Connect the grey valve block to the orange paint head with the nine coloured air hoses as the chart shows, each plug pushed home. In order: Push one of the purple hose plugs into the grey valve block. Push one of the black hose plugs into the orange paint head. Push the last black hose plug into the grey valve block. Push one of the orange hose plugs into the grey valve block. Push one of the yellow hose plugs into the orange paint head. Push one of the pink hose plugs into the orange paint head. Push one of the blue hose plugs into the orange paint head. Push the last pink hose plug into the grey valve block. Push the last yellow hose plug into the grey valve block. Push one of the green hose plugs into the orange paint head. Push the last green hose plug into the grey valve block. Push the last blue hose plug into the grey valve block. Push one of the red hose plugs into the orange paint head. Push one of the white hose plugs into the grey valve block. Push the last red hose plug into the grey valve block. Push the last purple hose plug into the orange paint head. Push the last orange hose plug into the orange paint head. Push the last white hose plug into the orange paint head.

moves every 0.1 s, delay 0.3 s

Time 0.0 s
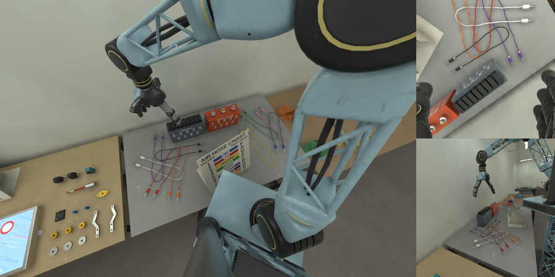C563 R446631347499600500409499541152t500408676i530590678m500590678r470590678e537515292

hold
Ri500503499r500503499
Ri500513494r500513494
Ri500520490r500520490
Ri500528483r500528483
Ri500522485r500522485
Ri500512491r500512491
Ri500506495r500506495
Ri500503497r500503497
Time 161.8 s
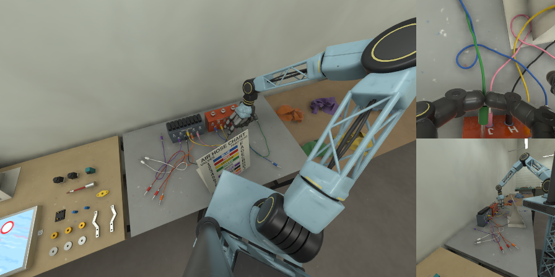C563 R554699375493595470406483469000t500486658i530596676m500508660r470596676e611554329

R498500505510498504500
R499500503514497506500
R499499503516496507500t500505497
R499499504517496507500m500492495
R498500505518496508500t500506496m500491494r500499500
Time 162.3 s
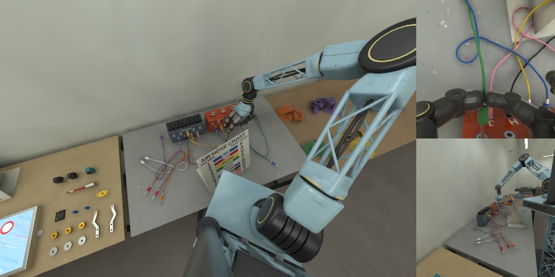C563 R553699379490597478408483466000t500486658i530595676m500508660r470595676e613552326

R498499507517496508500m500490494
R497499509513497507500t500507496
R496499510509498505500i500499501
R495499514505499503500
R494499516
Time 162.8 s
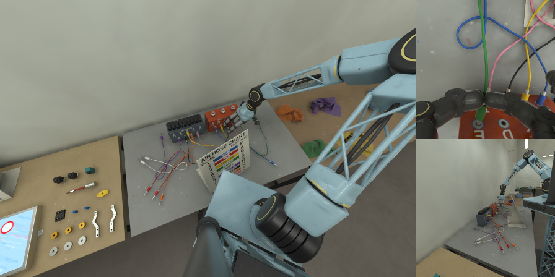C563 R552699381479598505412484454000t500486659i530595676m500508660r470594676e618546317

R495500514
R497499509
hold
R497499507
R499499502
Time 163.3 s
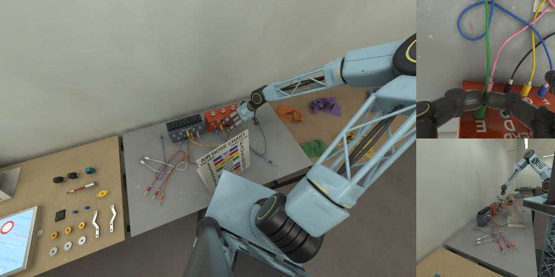C563 R551699385476597510414483453000t500485659i530594677m500509660r470594676e618548318

R500499499
R500499498
hold
hold
Rt500507495i500502499m500491495r500502500
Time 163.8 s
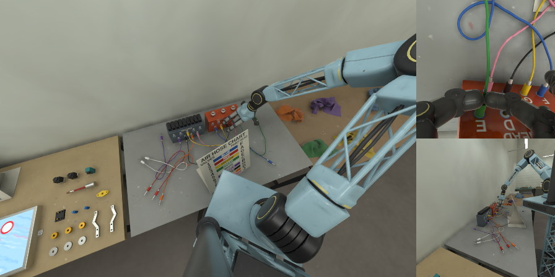C563 R551699384476596511414483453000t500485659i530594677m500508660r470594676e619547317

Rt500502497i500512494m500498498r500511495
Rt500495498i500524486m500508500r500522488
Rt500491499i500522486m500513500r500518489
Rt500491499i500519486m500514501r500516489
Rt500494500m500508501r500512490
Rt500498500
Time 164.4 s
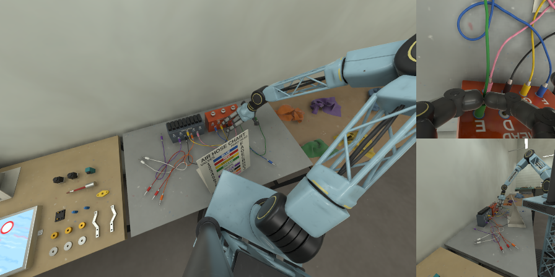C563 R551699384476596510414483452005t500483658i530611668m500511659r470610669e619547317

hold
hold
hold
R501494498498501499500
R504477492492504496500
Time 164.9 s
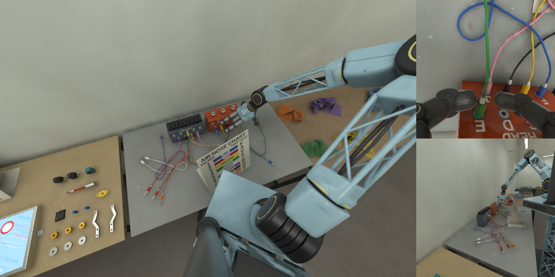C563 R551699384476596510414483452022t500476658i530624657m500522660r470624657e619547317

R511462490485506491500
R521454496480508488500e478479493
R533460506480508488500e480488500
R547478516487507492500e497501503
R558497522495505495500
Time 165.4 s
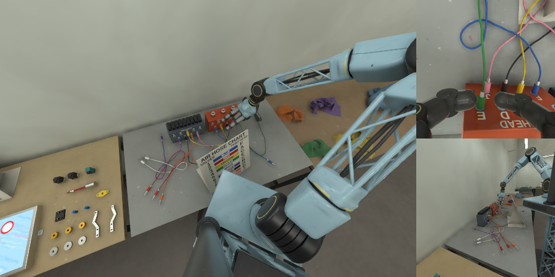C563 R556686381486599495409485462022t500476658i530625657m500522660r470624657e614540313

R563508525500504497500
R558514527503504498500
R551522530505505498500
R539531532507506497500
R517543529508505497500
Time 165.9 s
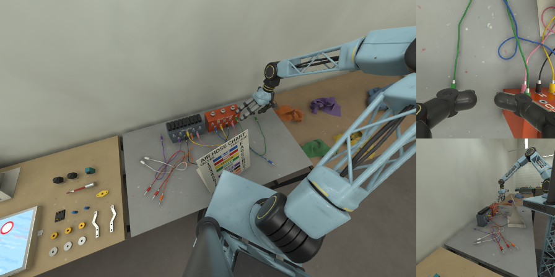C563 R583683392493599487405489472022t500476658i530625657m500522660r470624657e619544313

R499548523507503497500
R493544514505502497500
R495532508
R497516503
R499504501502500500500
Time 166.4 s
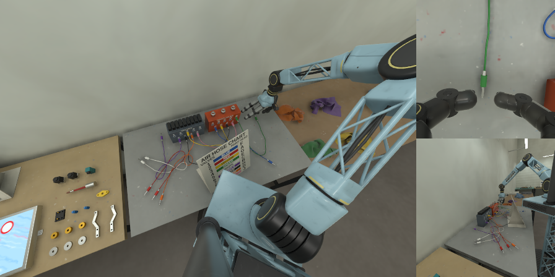C563 R592703404496600497402495478022t500476658i530625657m500522660r470624657e621556324

R499500500
hold
R501506496
R504519487501501500500
R505529482e505508503
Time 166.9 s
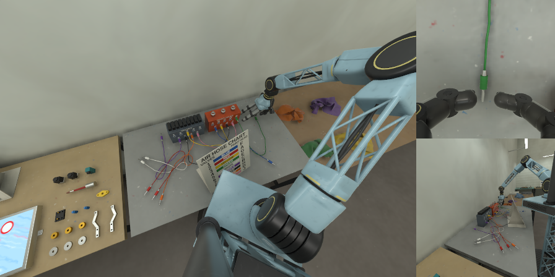C563 R591707405496600499402496479022t500476658i530625657m500522660r470624657e620558326

R503530487e504512507
R501523495e502512508
Re500507505
R500503499
hold
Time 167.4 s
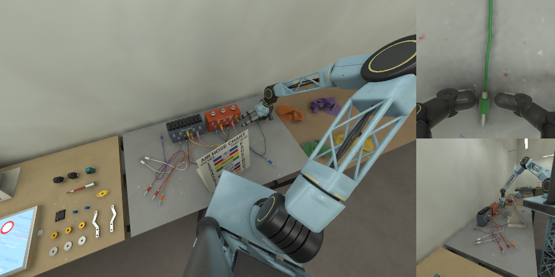C563 R592719400496600500402496480022t500476658i530625657m500522660r470624657e621562329

hold
R499499499t500504500m500497500
Rt500506500m500495500
Rm500495500
Rt500504500m500495500
Rt500503500m500495500
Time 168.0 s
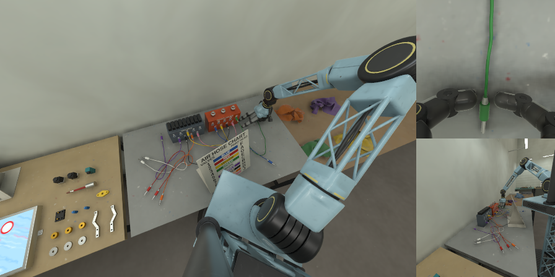C563 R592720400496600500402496480019t500478658i530625657m500520660r470624657e621562329

Rt500503500m500495500
Rt500503500m500495500
Rt500504500m500495500
Rt500504500m500495500
R500499499t500500499m500499499
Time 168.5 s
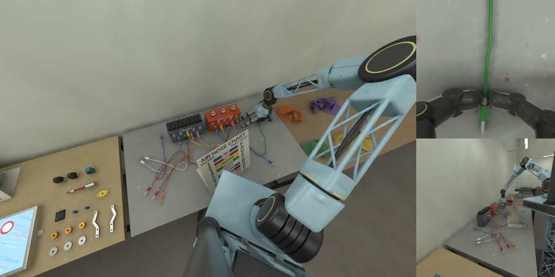C563 R592720400496600500402496480006t500483658i530625657m500513660r470624657e621562329

R500497499t500501498i500499501m500496497r500498502
R501492499t500503497i500495504m500492495r500494505
R505482495500498500500t500504497i500491508r500493506
R508472488500495500500r500492506
R503460478499492500500t500505498i500492506m500492496r500492506
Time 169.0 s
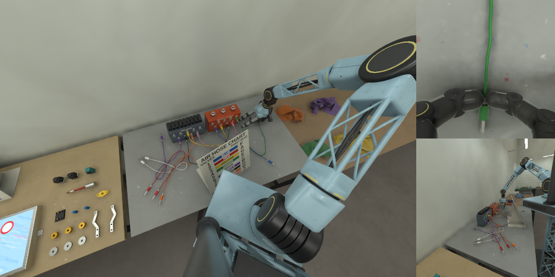C563 R592719399496600500402496480001t500485658i530624658m500509660r470624658e621561328

R492453471499490500500t500506497i500492506r500492506
R477453469498490500500i500492505m500491495r500492505
R464459468497491500500t500506497i500493505r500492505e487468475
R453466470496493501500i500495503r500492505
R448470472496494501500i500495503r500492505
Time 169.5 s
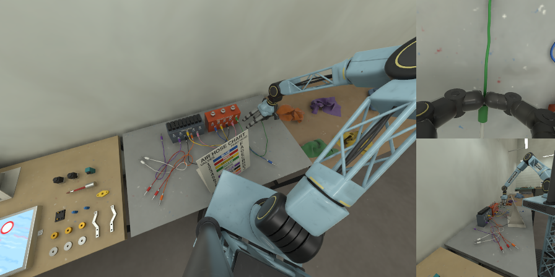C563 R592701390497600500405497468000t500486657i530612668m500509660r470612667e620546314

R444474474496495501500i500498501r500492504
R442478476496496501500i500497501r500493504
R440483478496497501500i500497501r500494503
R438487480496497501500
R437490482496498501500i500495502
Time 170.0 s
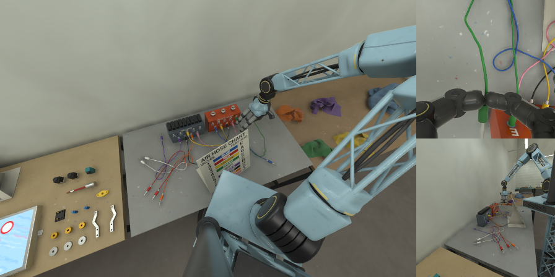C563 R567685376497600494410495458000t500486657i530604672m500509660r470599674e609533308

R436493483496499501500
R437495483497500501500i500495502
R436496483497501501500
R437496482497503501500
R437497481497504501500
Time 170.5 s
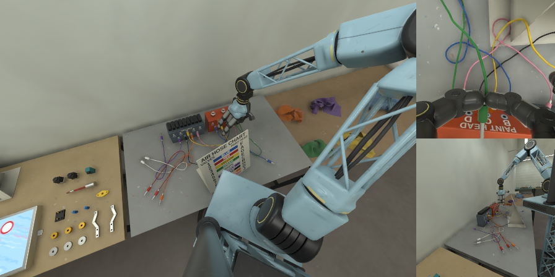C563 R535679366496599488411491455000t500486657i530598675m500509660r470595676e593530313

R438499479497505501500
R439502478497505501500e469508518
R442511478496505502500
R447521480496505503500
R463534486496504503500
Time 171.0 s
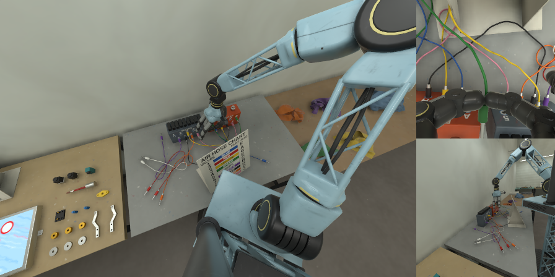C563 R502678356495599484408489461000t500486657i530596676m500509660r470595676e576532321

R481543493
R495541497498500502500
R499530499
R501515500
R501505500
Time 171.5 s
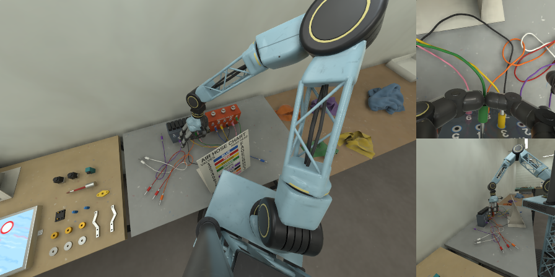C563 R483693348492597478407485468000t500486657i530596676m500509660r470595676e564544335

hold
R501500500
hold
R500500503500499500500
R500499507500498499500
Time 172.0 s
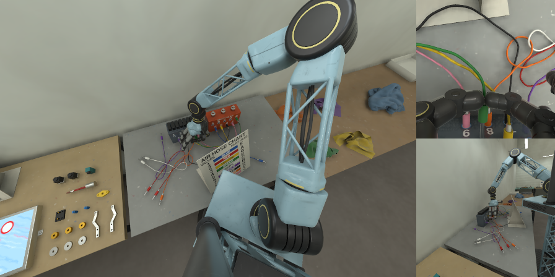C563 R483699348491597477407483467000t500486657i530596676m500509660r470595676e564547337

R500499508500498499500
R498500507
R498500506502499501500
R498500506504499502500
R498499505507498503500
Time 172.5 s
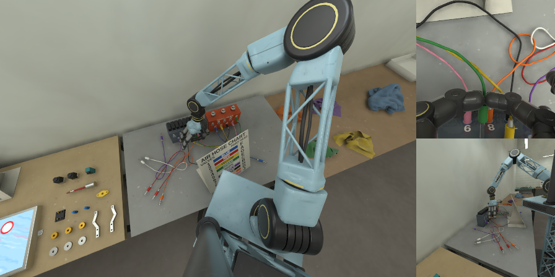C563 R483699351492597477408484465000t500486657i530596676m500509660r470595676e563548338

R498499505510498504500
R499499504513497505500
R499499503514497506500
R498499505514497507500
R498499507514497507500
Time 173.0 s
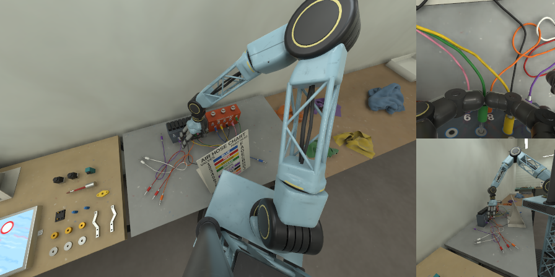C563 R482699354487599490410484460000t500486658i530596676m500509660r470595676e561543334

R497499509512497506500
R496499510509497504500
R495499513505499503500
R495498516
R494498516
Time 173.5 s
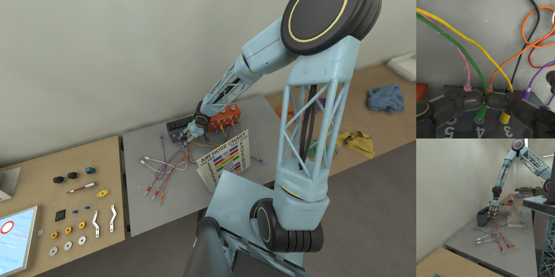C563 R480699357477597509414484452000t500485659i530596676m500509659r470595676e551533325

R496500511
hold
R497499508501499500500
R499499504
R500499499
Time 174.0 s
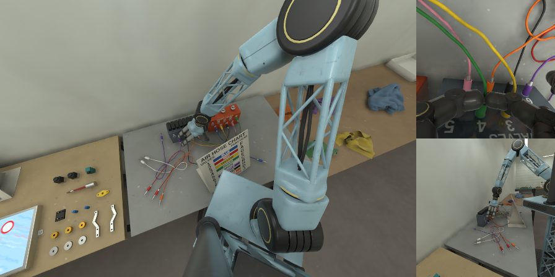C563 R479699360476597511414484452000t500485658i530596676m500509659r470595676e551534326

R501499499
R501499499
hold
hold
Rt500506496i500502499m500492496r500502499
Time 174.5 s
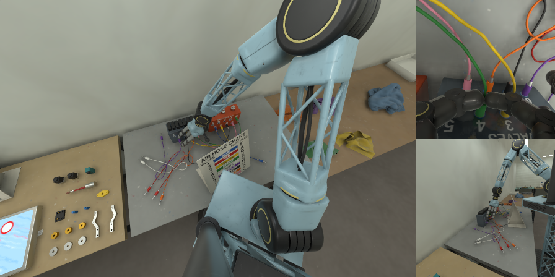C563 R480699359476596511414484451000t500485659i530596676m500509659r470595676e550533324

Rt500500498i500513493m500500498r500514492
Rt500493499i500525485m500509500r500524486
Rt500491500i500521487m500513501r500522486
Rt500492500i500515489m500512502r500515489
Ri500508493
Rm500502500r500508493
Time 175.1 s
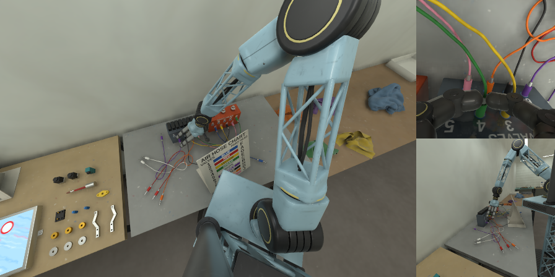C563 R480699359476596511414484451011t500481658i530616664m500515659r470617664e550533324

Rr500505496
Rr500504496
hold
R502493497497502499500r500501499
R504480492493504496500e523497498
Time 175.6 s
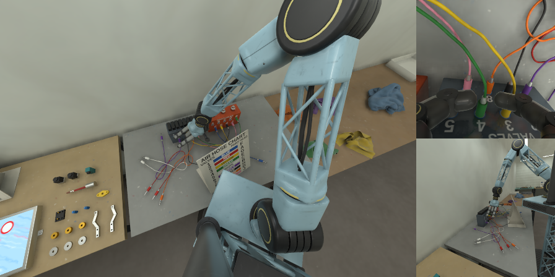C563 R480699359476596511414484451022t500476658i530624657m500522660r470624658e550533324

R507469489489506494500e530495495
R515462489486509492500
R526459491483512491500
R541463496485516493500
R553473500489518495500
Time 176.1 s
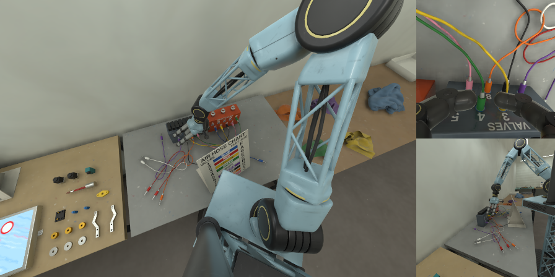C563 R483688355484599500409485461023t500476658i530624657m500522660r470625657e561531321

R562483502493519496500
R566488503496520497500
R567492502498521497500
R567494500499522498500
R567497498499523498500
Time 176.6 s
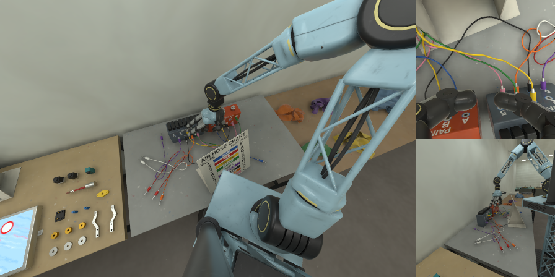C563 R510675354490599488401489493022t500476658i530624657m500522660r470625657e577523309

R567499497500525497500
R566500495500527497500
R565502492500530497500
R564506488500533496500
R562509484500536496500
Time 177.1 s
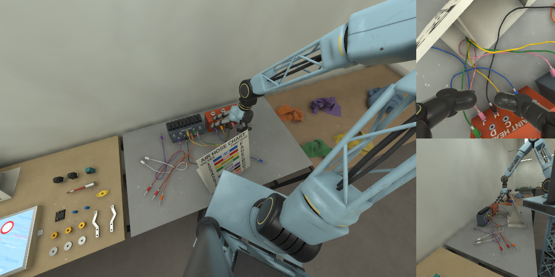C563 R544674353488599492407492536022t500476658i530624657m500522660r470625657e586516293

R554513480499539496500
R546516478499540496500
R537521476498540496500
R528524475498540496500
R520527473498540496500
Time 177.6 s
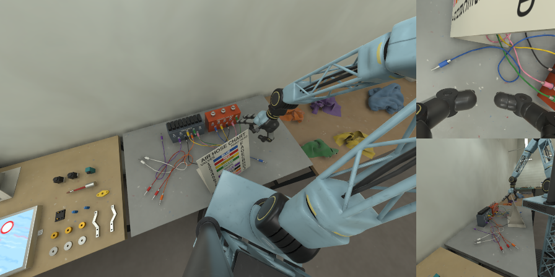C563 R574679345490599498448496585022t500476658i530624657m500522660r470625657e588513284

R513530471497540497500
R507533471497538497500
R503536472496537498500
R500535477497531498500
R499533483497523499500
